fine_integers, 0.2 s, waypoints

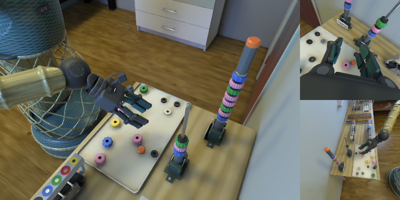R 771 -187 146, 73 26 -64, 34 -94 1, 51. Camera 995 -513 663, -33 57 -75, 87 49 -2
77139,-18682,14607,-26812,-4721,-12667,5059

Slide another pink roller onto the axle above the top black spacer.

73122,-16652,12247,-26935,-4405,-12634,5060
